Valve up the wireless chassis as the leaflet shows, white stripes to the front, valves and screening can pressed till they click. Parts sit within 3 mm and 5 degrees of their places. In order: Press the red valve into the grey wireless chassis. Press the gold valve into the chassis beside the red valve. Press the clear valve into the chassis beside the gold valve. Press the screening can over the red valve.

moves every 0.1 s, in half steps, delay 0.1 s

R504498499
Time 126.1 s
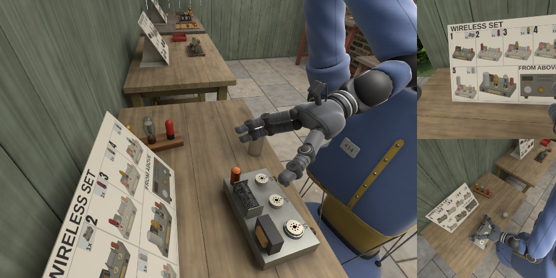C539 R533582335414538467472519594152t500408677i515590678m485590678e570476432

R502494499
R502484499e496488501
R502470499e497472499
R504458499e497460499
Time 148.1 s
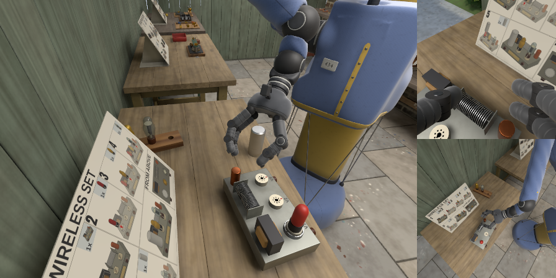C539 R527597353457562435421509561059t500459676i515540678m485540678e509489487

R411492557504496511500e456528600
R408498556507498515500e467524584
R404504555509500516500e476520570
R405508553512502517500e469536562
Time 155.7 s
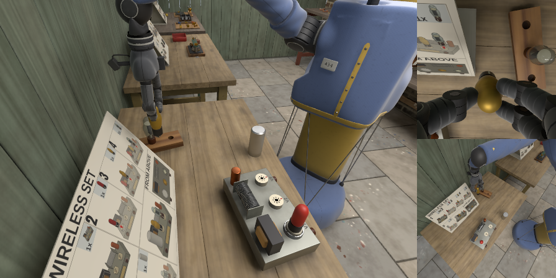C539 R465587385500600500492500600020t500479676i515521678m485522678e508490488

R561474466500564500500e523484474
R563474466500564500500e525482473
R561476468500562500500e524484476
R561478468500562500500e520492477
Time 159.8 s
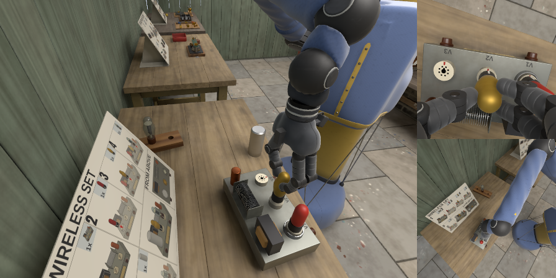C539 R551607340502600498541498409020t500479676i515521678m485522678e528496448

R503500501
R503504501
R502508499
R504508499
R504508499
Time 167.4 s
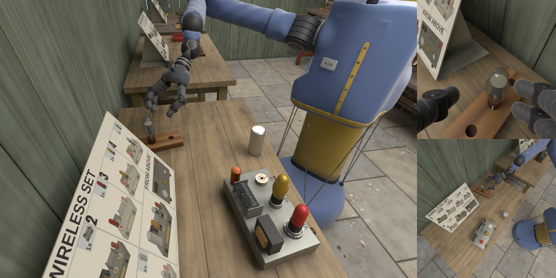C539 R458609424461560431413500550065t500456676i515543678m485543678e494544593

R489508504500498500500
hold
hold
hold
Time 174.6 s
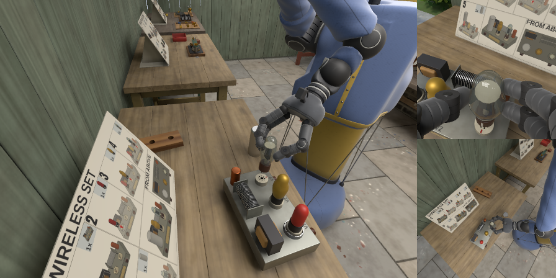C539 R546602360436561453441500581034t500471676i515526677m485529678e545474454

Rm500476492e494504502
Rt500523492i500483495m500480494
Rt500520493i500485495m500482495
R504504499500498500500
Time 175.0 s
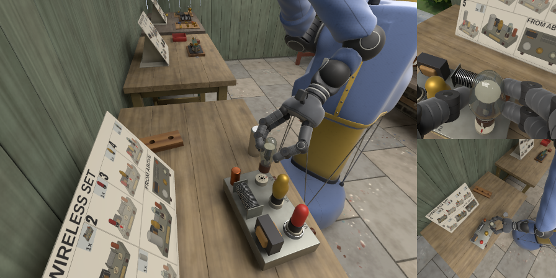C539 R546603360436561453441501581035t500470676i515526677m485529678e546473453

R499514498501498497500
R497520499
R499522498
R502520499500498500500
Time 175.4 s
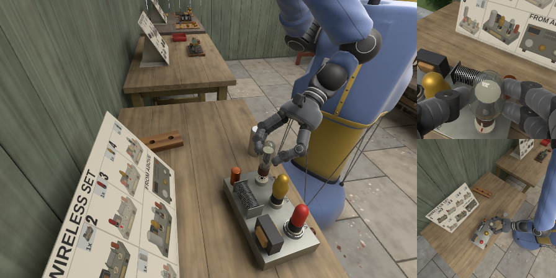C539 R546606360438562453440501580035t500470676i515526677m485529678e544475452

R504514501
R503506501
hold
hold
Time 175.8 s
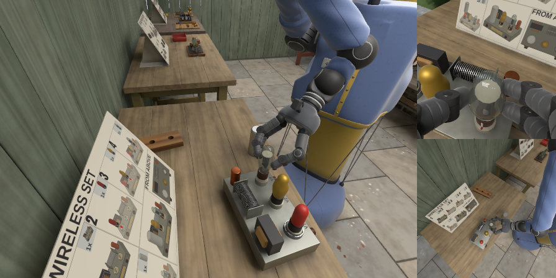C539 R546609360438562452440501580035t500470676i515526677m485529678e543478451

hold
R504498501
R504502501
R504506499
R502508499
R502508499
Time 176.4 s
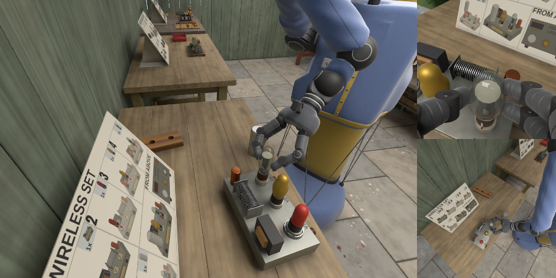C539 R546610359438562452440501580035t500470676i515526677m485529678e543478450

R503508501
R504508501
R504510501t500522492i500483495m500481494
R502514499t500525491i500481494m500478493
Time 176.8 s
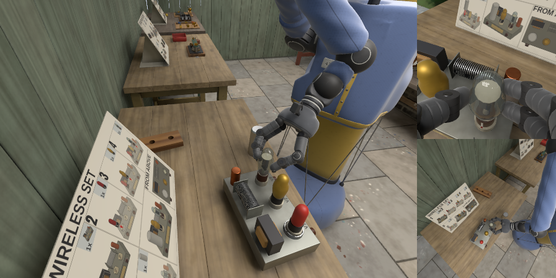C539 R546612360438562452440501580035t500470676i515526677m485529678e543479449

R502518499t500528489i500479493m500476492e497510490
R502522499t500530488i500477492
R502498499
Rt500529488
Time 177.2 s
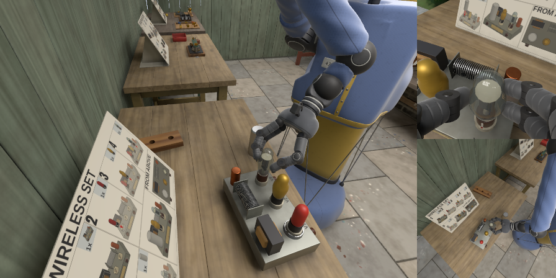C539 R546612360437562452440501580034t500471676i515526677m485529677e544479448

hold
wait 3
R504496499
R504492499
hold
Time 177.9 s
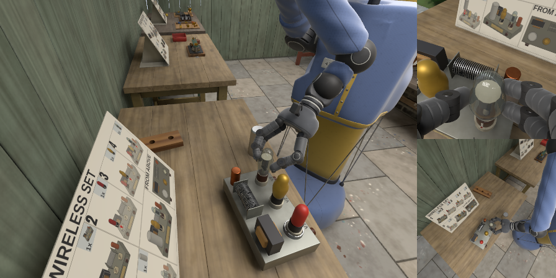C539 R546612360438562452440501580034t500471676i515526677m485529678e544479449

hold
R504496499t500515495i500488497m500487497
R504500499t500499500i500499500m500499500
R502496499t500498500i500501500m500501500
R502494499t500498500i500502500m500502500
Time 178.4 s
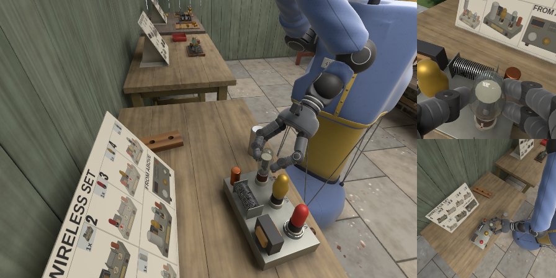C539 R546612360438562452440501580036t500470676i515527678m485530678e544479449

R502494499t500497500i500503500m500503500
Rt500492500i500510500m500508500
Rt500490501i500512500m500511500
Rm500507500
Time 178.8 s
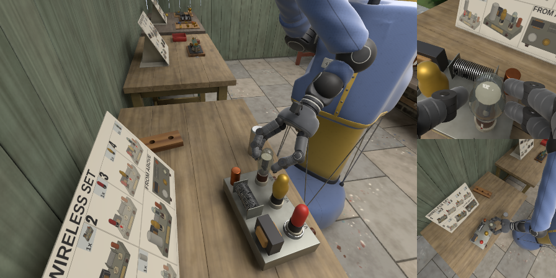C539 R546611359438562452440501580045t500465676i515531678m485535678e543479449

Rm500503500
hold
hold
R503498501
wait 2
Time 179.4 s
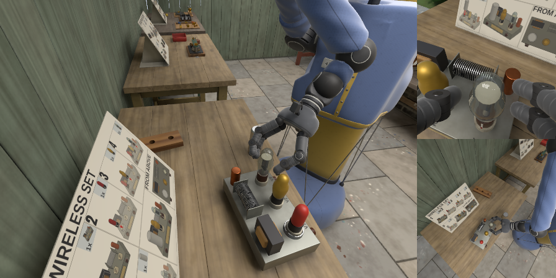C539 R546611360438562452440501580060t500458677i515541678m485541678e543479449

hold
R516484510
R527470519t500496500i500504500m500504500e527468513
R541452531500502500500t500494500i500506500m500506500e544450520
R550444545502506499500t500494500e548448525
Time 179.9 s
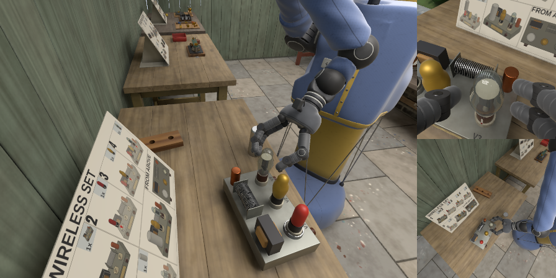C539 R548608362438562452440501580062t500457677i515541678m485542678e546475451

R552450566503520497500e555452514
R547464584503534495500e572456503
R544480593505542494500i500501500e612440503
R537492597506544494500e637432510
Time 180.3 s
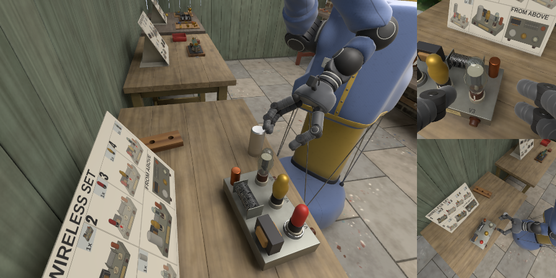C539 R558599375434564461451502587072t500452677i515546678m485547678e559464454

R526506597505544494500e600456504
R513520590504542492500e539492492
R499532571504534492500
R491534553505526494500
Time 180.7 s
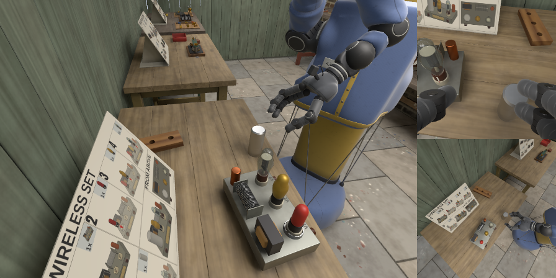C539 R563600396428568483479502598073t500451677i515547678m485547678e580454455

R490532537503516497500
R493524519502508499500
R498512507
hold
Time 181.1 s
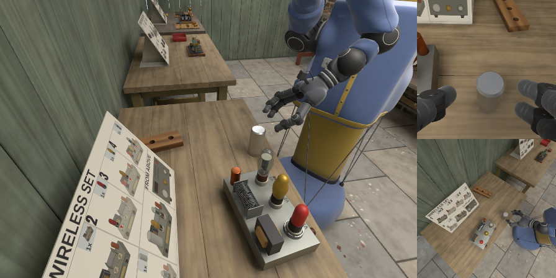C539 R560607405428570493491500600073t500451677i515547678m485547678e577458452

hold
R492514502
R483530505
R476542503t500507499i500495499m500495499e480530471
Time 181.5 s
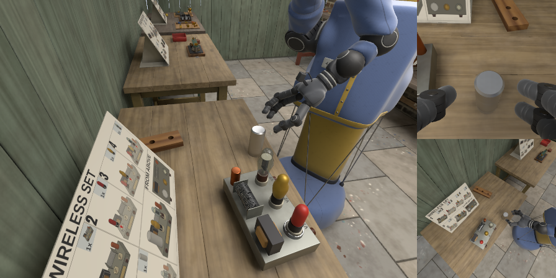C539 R559610405428570494492500600073t500451677i515547678m485547678e575460449

R473544500t500503500i500497500m500497500e480532469
R474546498500500500500t500501500i500499500m500499500e475536468
R475544500t500509499i500493500m500492500e474538470
R479536500t500503500i500497500m500497500
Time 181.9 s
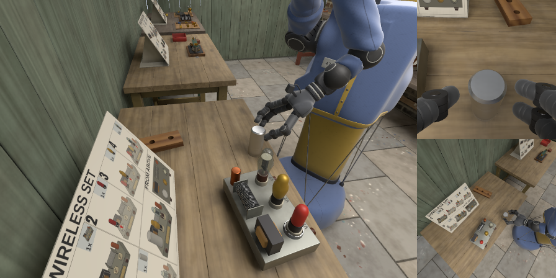C539 R554619405429570494492500600067t500455676i515544678m485544678e572465444

R487524498500500500500t500504500i500496500m500495500
R494512500t500511498i500491499m500492499
R500502500t500500501i500499500m500499500
Rt500498501
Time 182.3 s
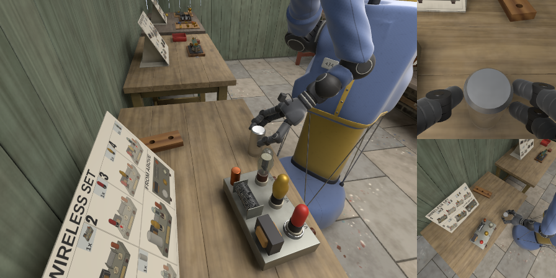C539 R550625405429570495492500600054t500462676i515538678m485538678e569470440

Rt500494501i500503501
Rt500497500
Rt500505500i500496501m500496501
Rt500505500i500495500m500496500
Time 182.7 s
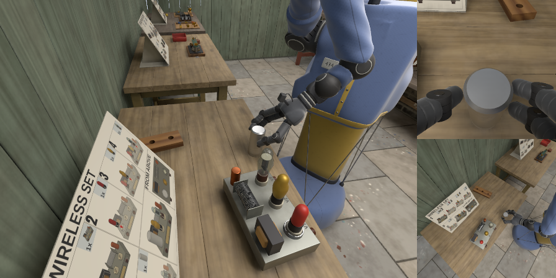C539 R550625405429570494492500600057t500459677i515539678m485539678e569470440

Rt500505500i500495500m500495500
Rt500505500i500494500m500495500
Rt500501500i500494500m500499500
Rt500506499i500496499m500496499
Rt500518494i500487496m500487496
